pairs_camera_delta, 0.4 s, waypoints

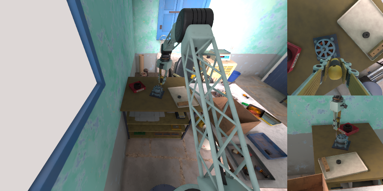R 200 -156 1103, 0 76 65, 74 44 -51, 31. Base. Camera 837, 0 -75 -66

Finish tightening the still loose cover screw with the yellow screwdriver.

position x=+0 y=+10 z=+8 rotation rx=+0.1 ry=+0.4 rz=+0.3 grip=-31 | base forward=+0 left=+0 turn_left=+0.0
